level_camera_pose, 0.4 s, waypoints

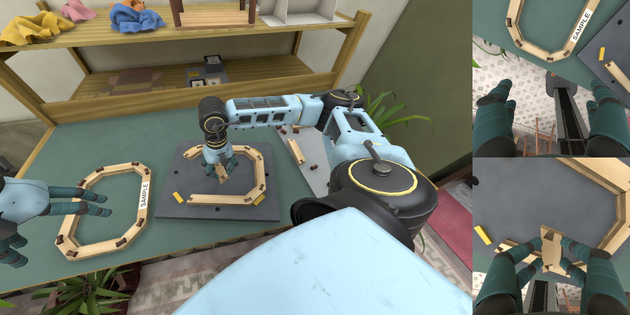R -52 464 313, 1 100 0, 92 0 40, 24, tips 19 -20 130, 19 20 131, -19 20 131, -19 -20 131. L -321 324 91, 0 100 0, 78 0 62, 112, tips 19 66 131, 19 -66 131, -19 -66 131, -19 66 131. Base. Head -39 52. Camera 1431, 0 79 62, 100 0 0
R487616328501600500592500540024t500500500i500500500m500500500r500500500 L420581273500600500578500562112t500500500i500500500m500500500r500500500 B500500500 E500500

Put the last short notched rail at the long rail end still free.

R457619319500600500575500566009t500515495i500476490m500476490r500524490
